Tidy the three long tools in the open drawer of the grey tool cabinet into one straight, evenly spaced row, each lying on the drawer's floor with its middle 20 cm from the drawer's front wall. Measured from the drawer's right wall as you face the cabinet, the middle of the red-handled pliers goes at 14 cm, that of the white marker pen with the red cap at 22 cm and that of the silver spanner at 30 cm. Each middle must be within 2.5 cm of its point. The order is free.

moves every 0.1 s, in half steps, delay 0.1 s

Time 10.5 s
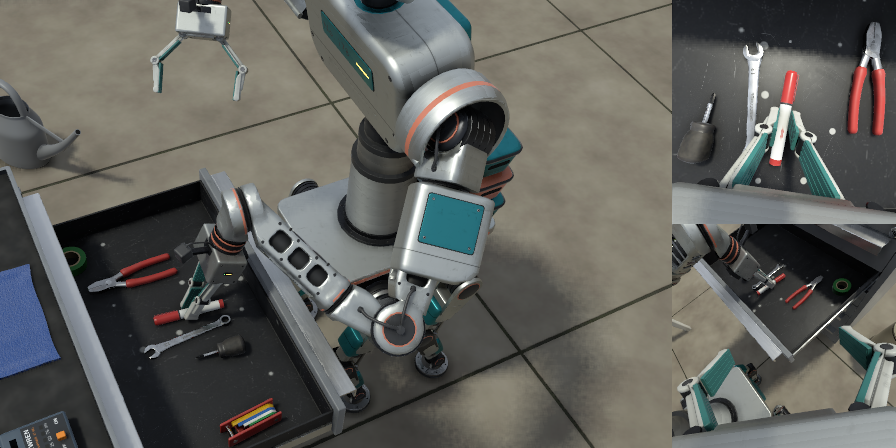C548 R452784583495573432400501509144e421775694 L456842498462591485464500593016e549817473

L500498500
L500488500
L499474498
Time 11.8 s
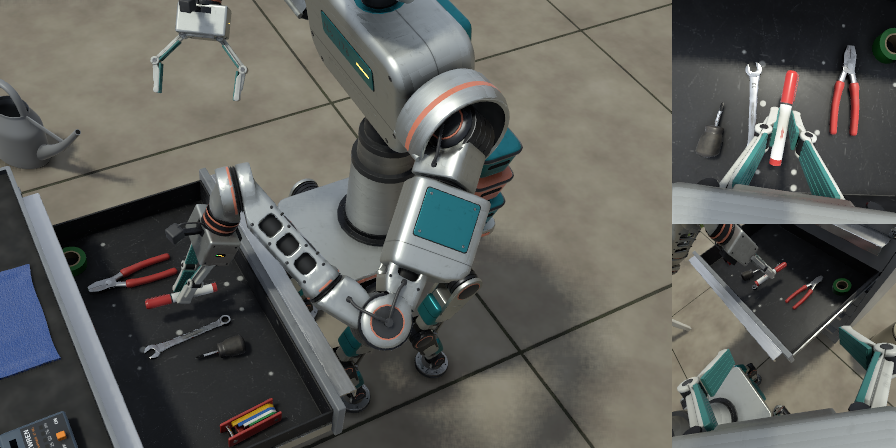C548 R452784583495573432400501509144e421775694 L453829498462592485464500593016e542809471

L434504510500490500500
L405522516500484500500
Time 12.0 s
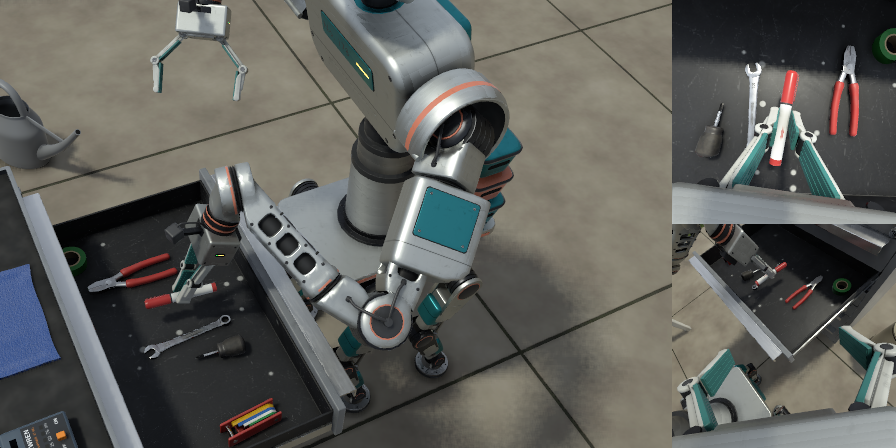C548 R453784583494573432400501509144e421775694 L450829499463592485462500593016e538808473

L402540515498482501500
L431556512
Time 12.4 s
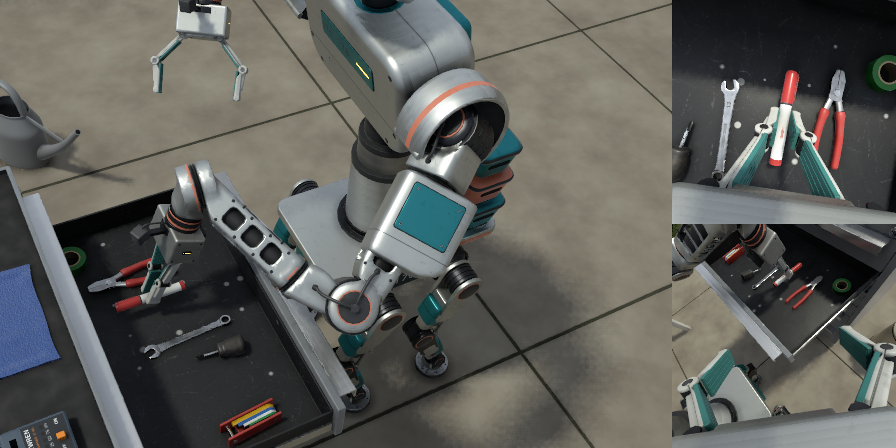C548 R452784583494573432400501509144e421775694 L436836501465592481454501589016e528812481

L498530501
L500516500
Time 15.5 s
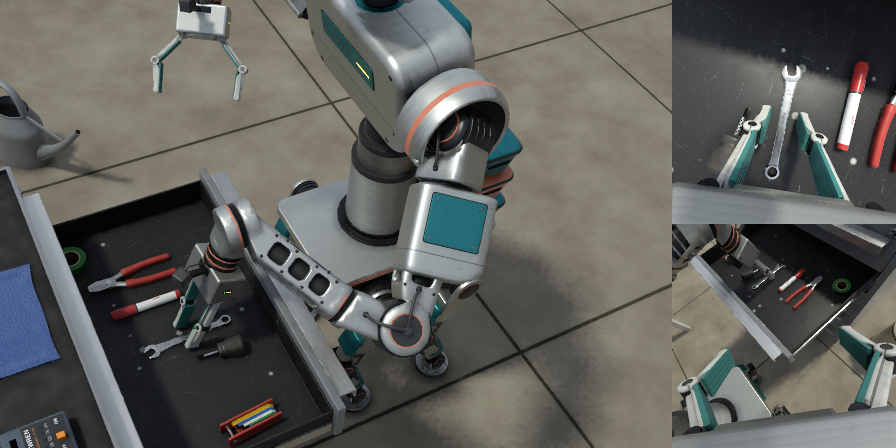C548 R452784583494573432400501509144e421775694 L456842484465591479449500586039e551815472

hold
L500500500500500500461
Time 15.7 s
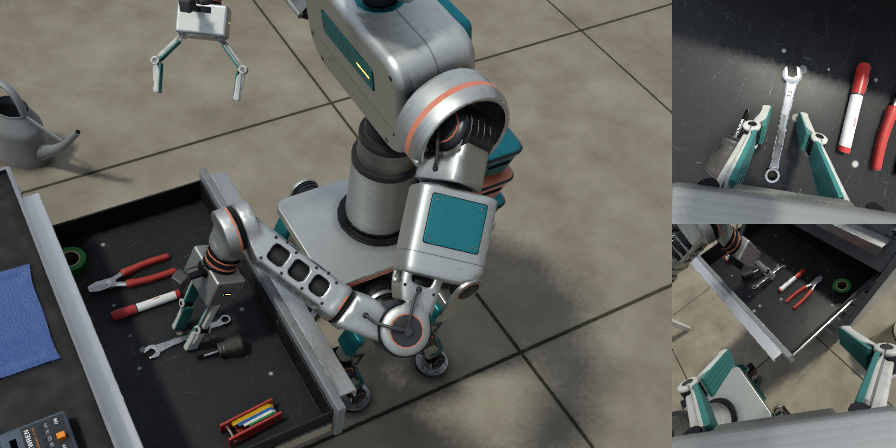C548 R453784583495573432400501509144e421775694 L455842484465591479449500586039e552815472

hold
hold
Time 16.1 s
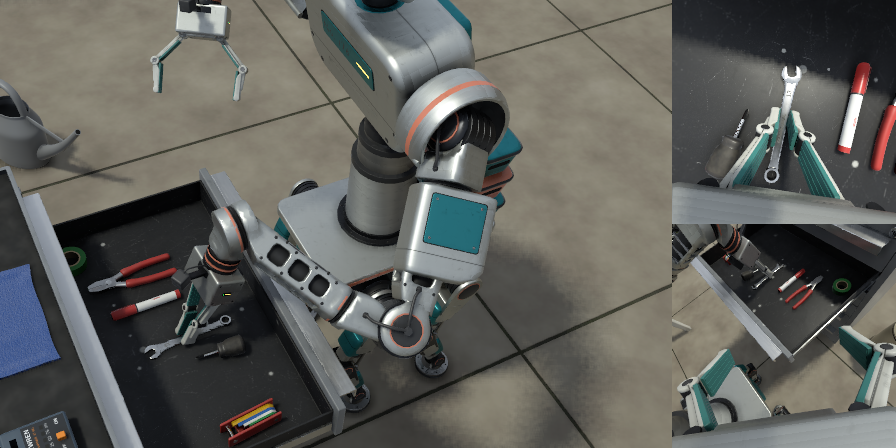C548 R452784583495573432400501509144e421775694 L455842484465591479449500586013e552815472

hold
L501498502
L500488500e494500501
L500474500
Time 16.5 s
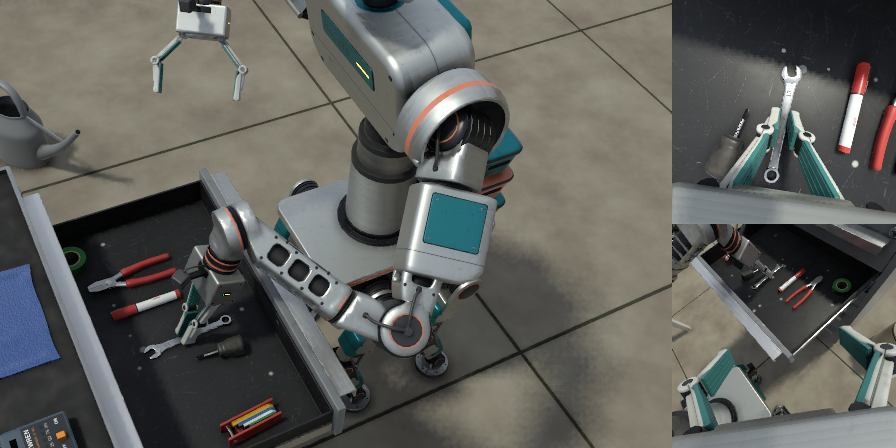C548 R452784583495573432400501509144e421775694 L456842484465591479449500586013e551815472

L496458500
L493446500
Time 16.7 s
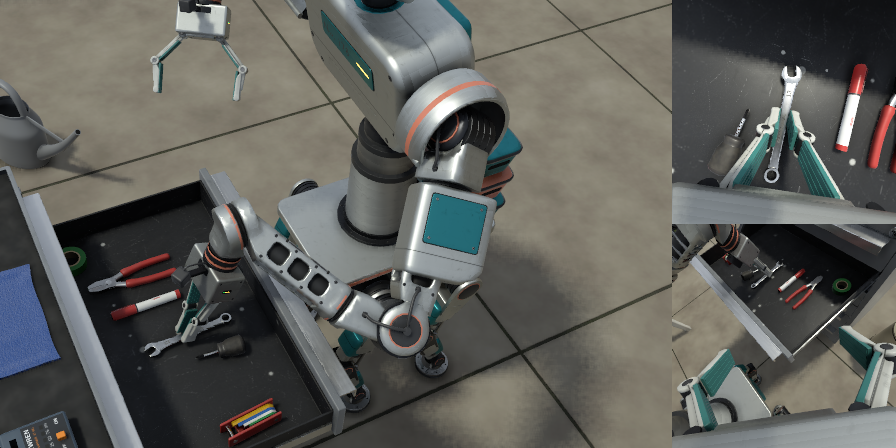C548 R452784583495573432400501509144e421775694 L455839484465591479449500586013e550814471

L487444498
L485452497
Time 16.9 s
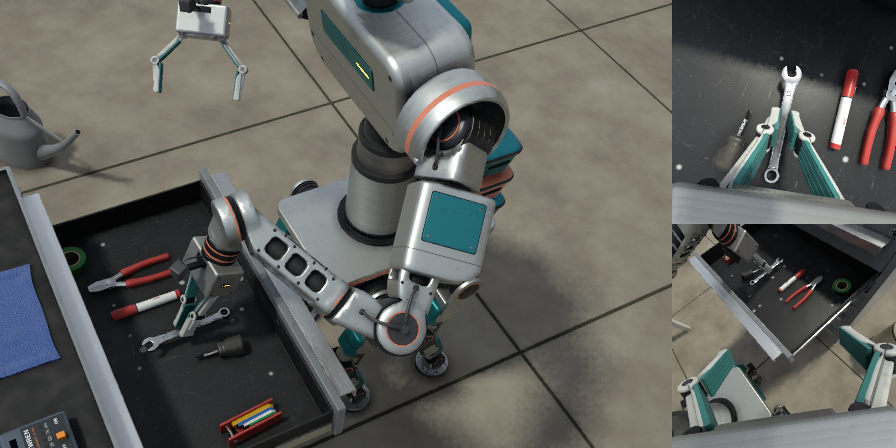C548 R452784583494573432400501509144e421775694 L454834484465591479449500586013e548811470

L489470497
hold
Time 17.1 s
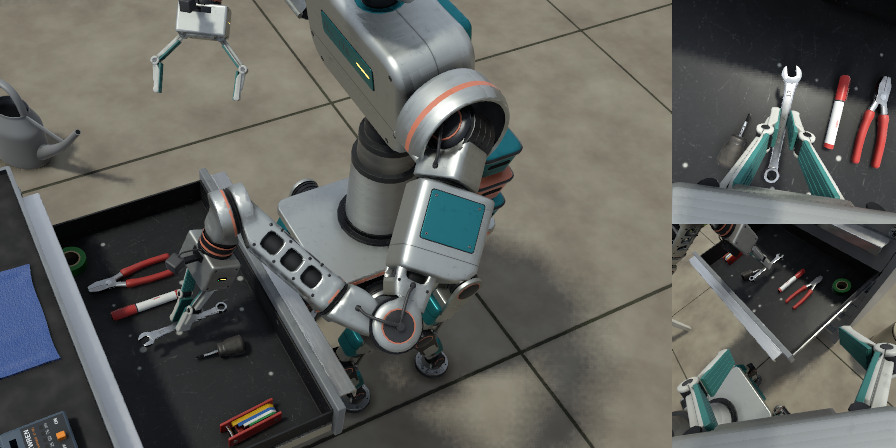C548 R452784583495573432400501509144e421775694 L453830484465591479449500586013e546808469

L498496501
hold
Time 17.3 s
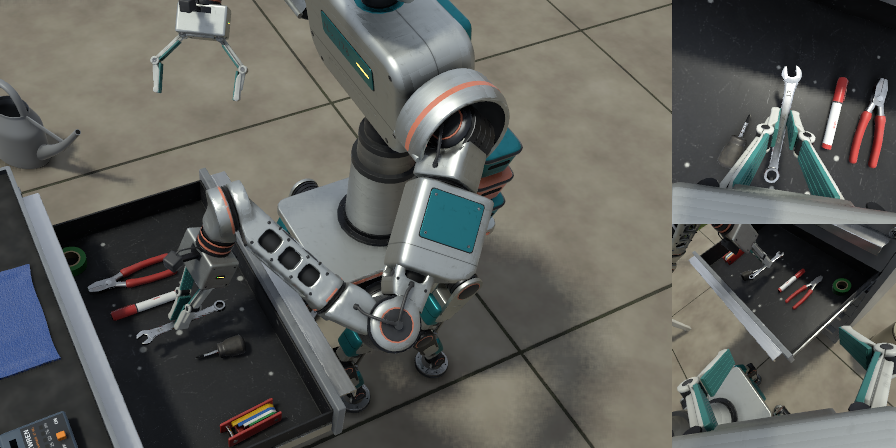C548 R453784583495573432400501509144e421775694 L453830484465591479449500586013e545808469

hold
L476504498500504500500
L453512495500508500500e467516526
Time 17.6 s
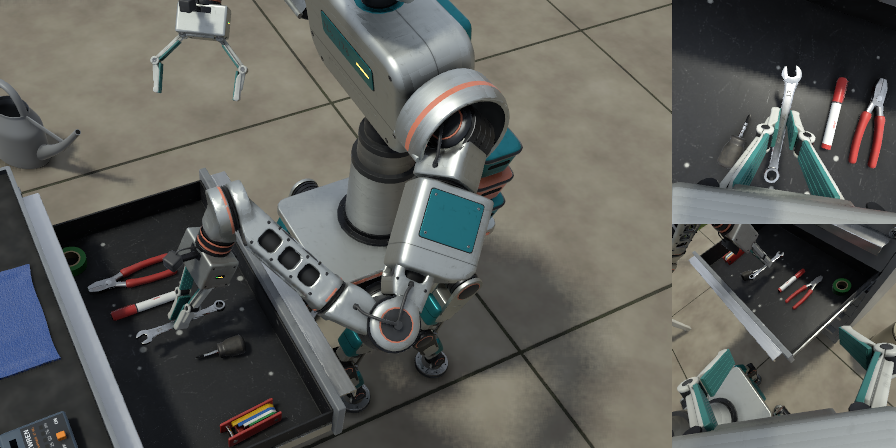C548 R453784583495573432400501509144e421775694 L452830484465591479449500586013e545808469

L443534494500508500500
L450554494498508501500
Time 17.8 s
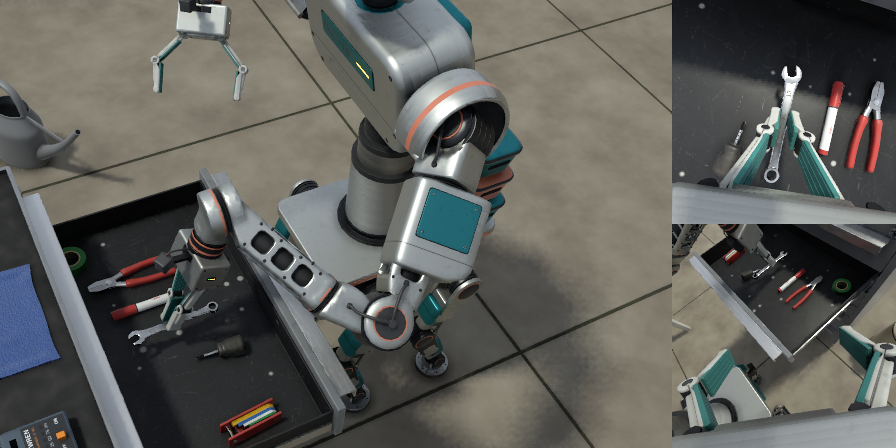C548 R452784583494573432400501509144e421775694 L447832483465592481452500588013e541810472

L470558497
L487548498
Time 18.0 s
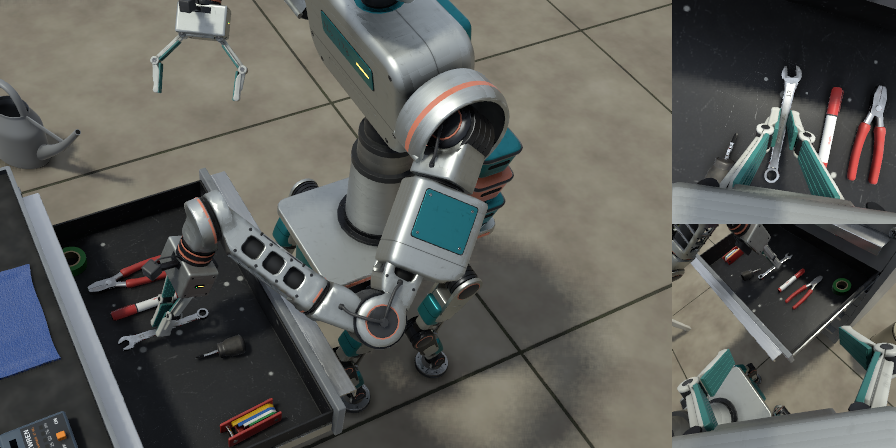C548 R452784583494573432400501509144e421775694 L443838483465592481453500588013e540813475

L497532499
L500520500
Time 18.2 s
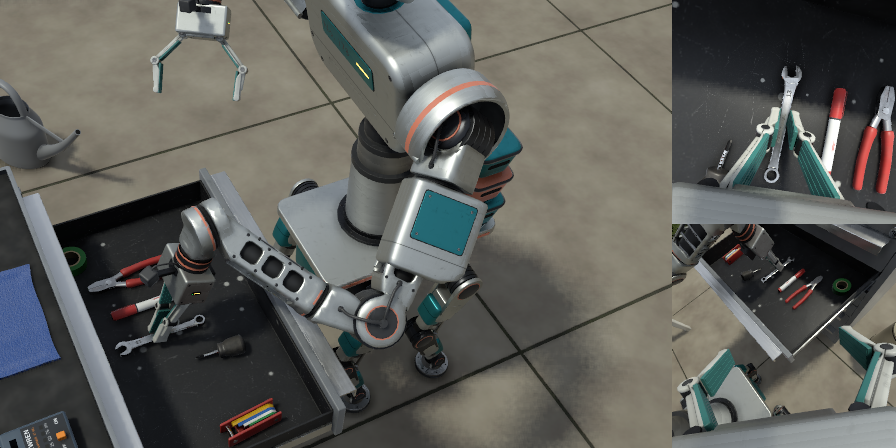C548 R452784583494573432400501509144e421775694 L443841483464591481454500589013e541815476

L500510500
L500506500500500500522
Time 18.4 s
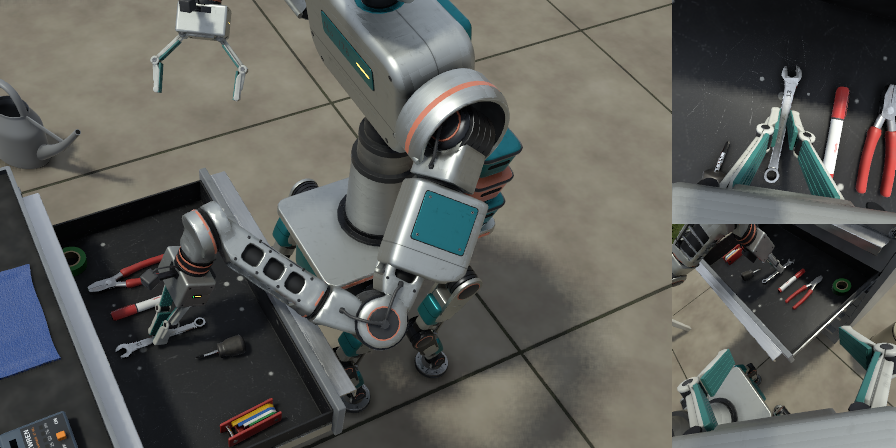C548 R452784583495573432400501509144e421775694 L443842483464591481454500589013e542815476

hold
hold
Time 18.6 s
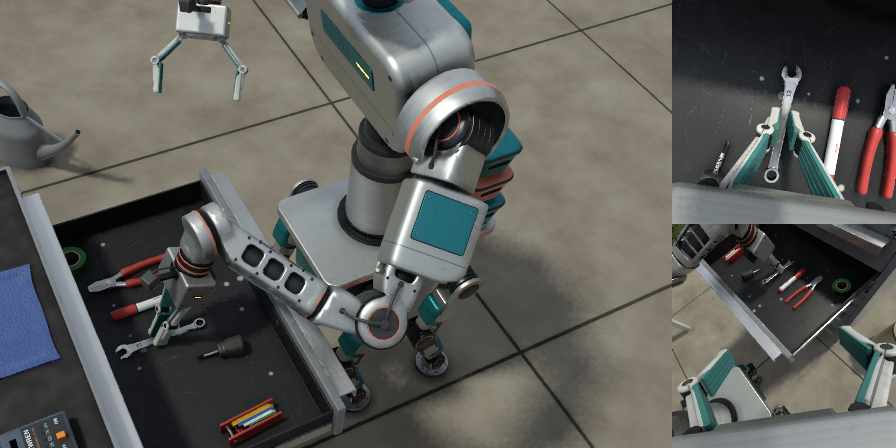C548 R452784583495573432400501509144e421775694 L443842483464591481454500589015e542816476

hold
hold
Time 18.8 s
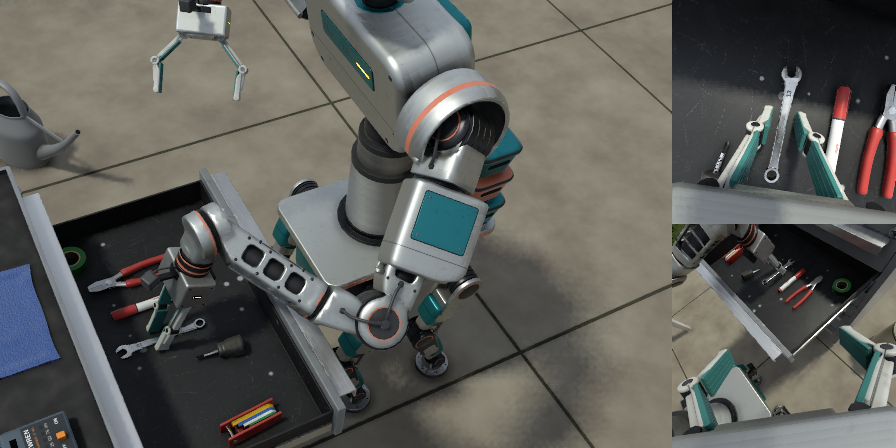C548 R452784583495573432400501509144e421775694 L443842483464591481454500589035e542816476

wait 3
L506482503
L516462507
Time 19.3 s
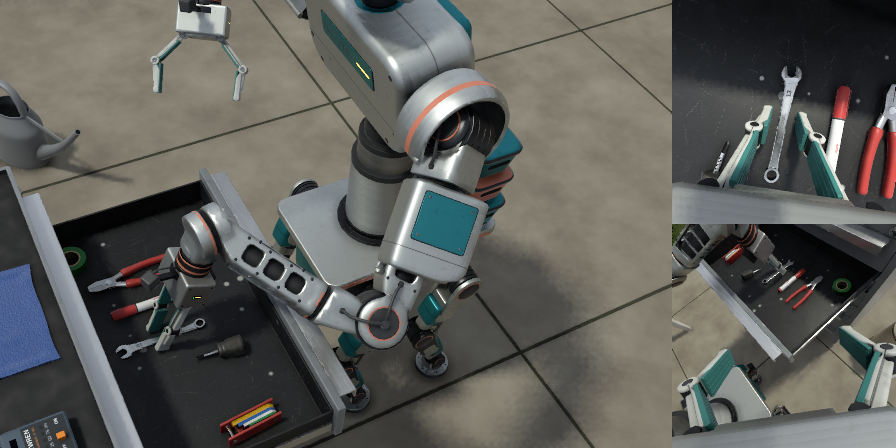C548 R452784583495573432400501509144e421775694 L443842483464591481454500589035e542815476

L526432513
L533412518502500499525e492454470
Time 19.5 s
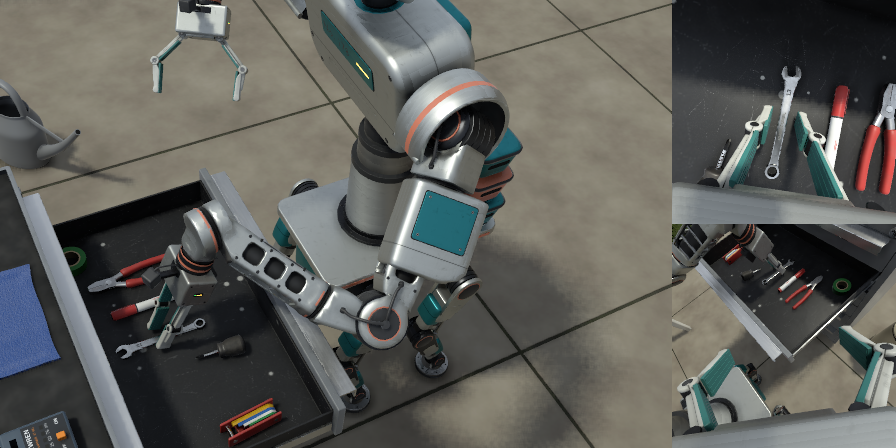C548 R452784583495573432400501509144e421775694 L445838483464591481454500589035e542813474

L540392521502500496500e488432459
L544382523502500496540
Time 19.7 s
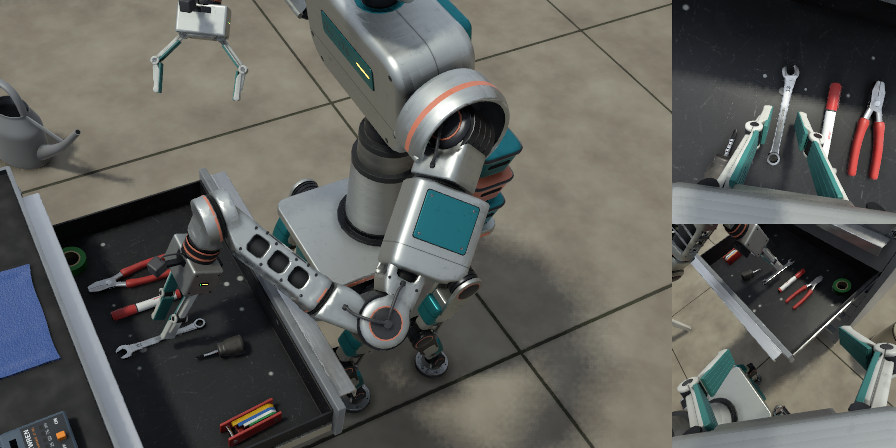C548 R453784583495573432400501509144e421775694 L448830485464591481454500589035e541808471

L545376522501500495540
L545376522501500495540
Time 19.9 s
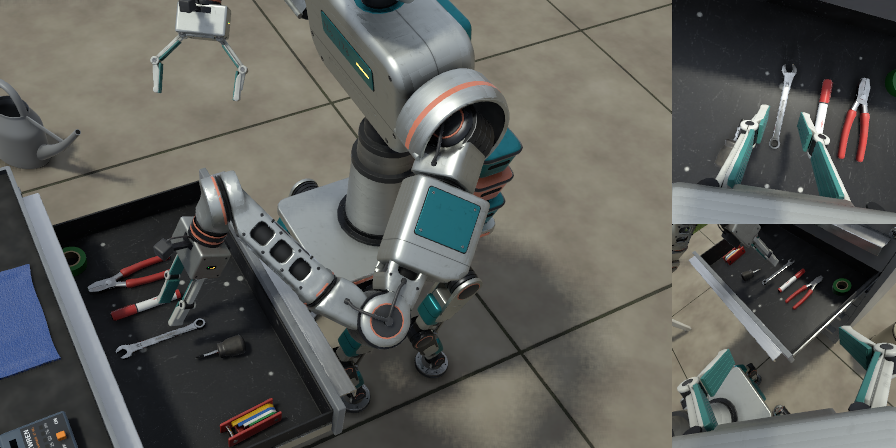C548 R452784583495573432400501509144e421775694 L451820487464592482454500589069e540799466

L539390519503500494524e499370450
L532412516e504388463
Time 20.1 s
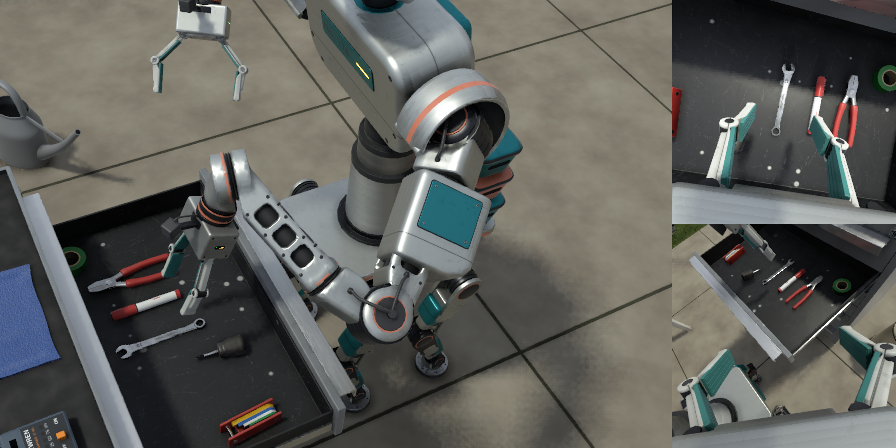C548 R452784583495573432400501509144e421775694 L455809489465592481454500589098e540788461

L519446510
hold
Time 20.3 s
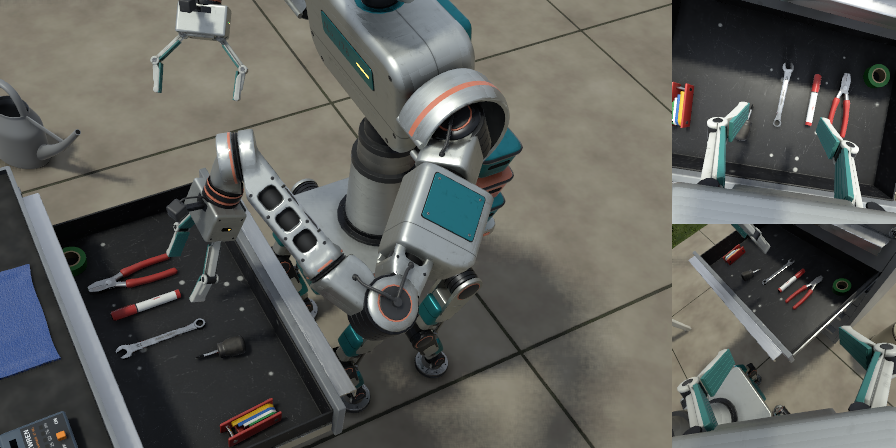C548 R453784583495573432400501509144e421775694 L458802490466592482454500589099e540780459

L503494501
hold
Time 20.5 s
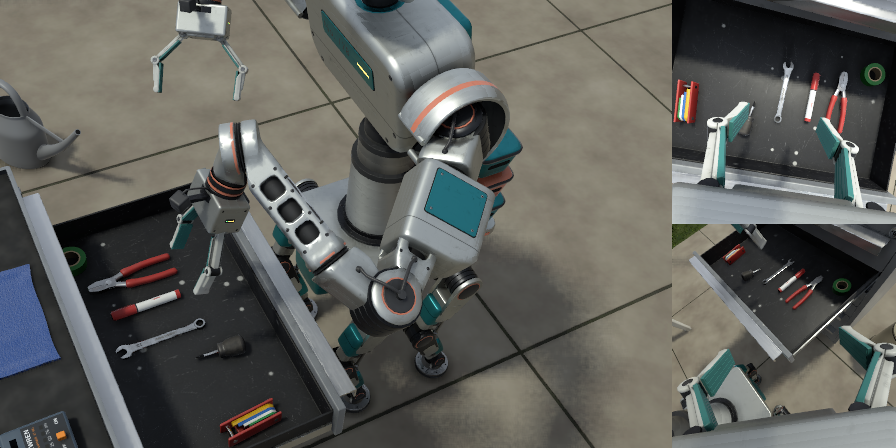C548 R453784583495573432400501509144e421775694 L458800491467593482454500589099e540779459

hold
hold
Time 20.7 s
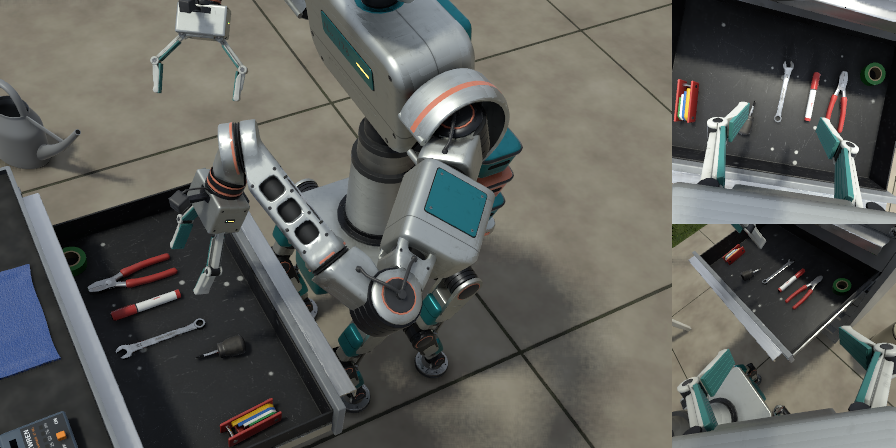C548 R452784583495573432400501509144e421775694 L458800491467593483454500589099e540779459

hold
hold
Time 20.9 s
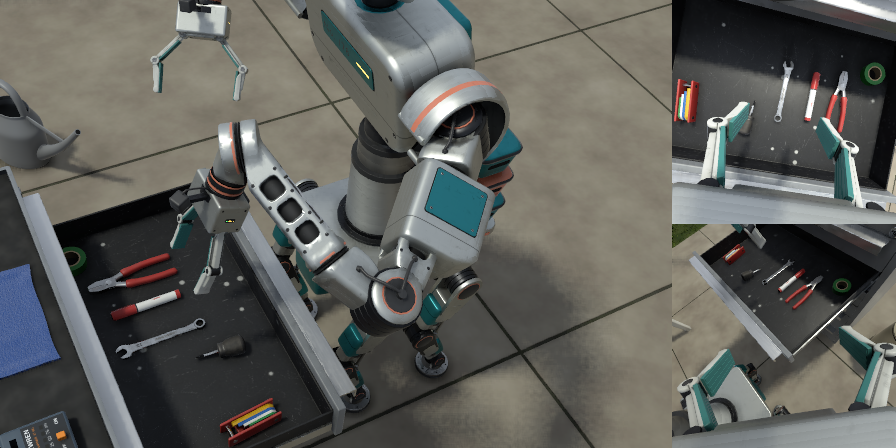C548 R452784583495573432400501509144e421775694 L459800491467593483454500589099e540779459

hold
hold
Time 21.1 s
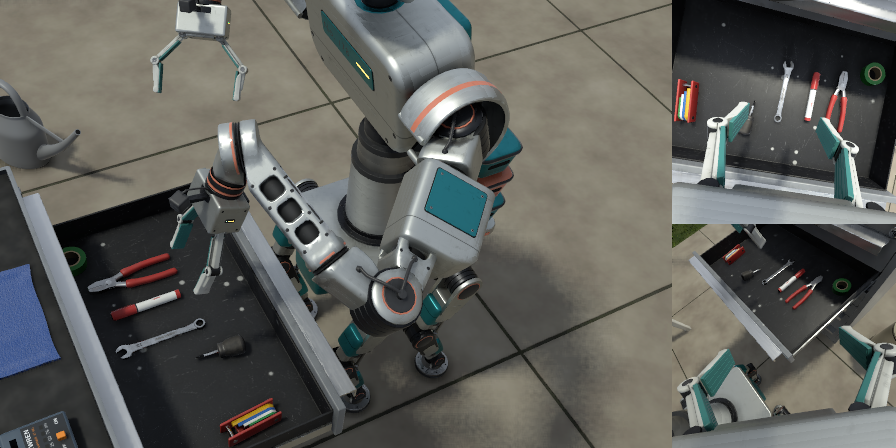C548 R452784583495573432400501509144e421775694 L458800491467593483454500589099e540779459

hold
hold
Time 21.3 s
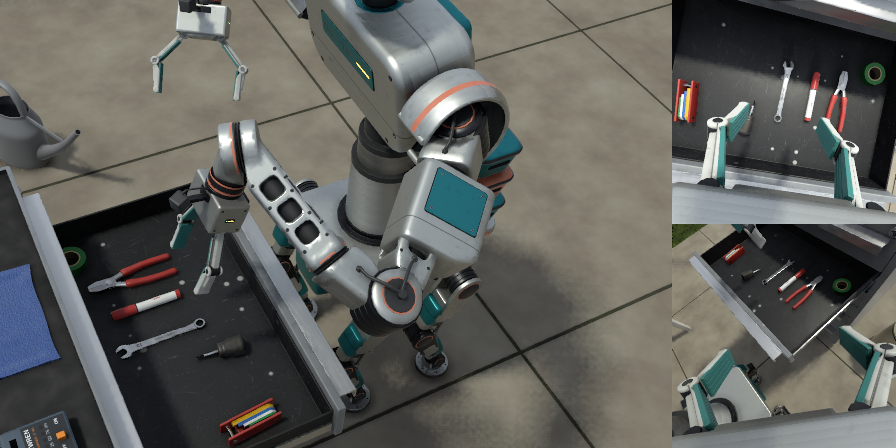C548 R452784583495573432400501509144e421775694 L458800491467593483454500589099e540779459

hold
hold
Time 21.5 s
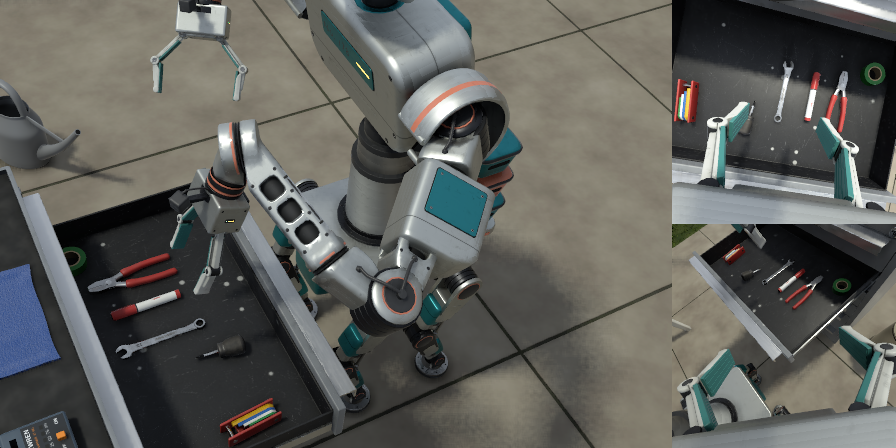C548 R452784583495573432400501509144e421775694 L458800491467593483454500589099e540779459

hold
hold
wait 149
done
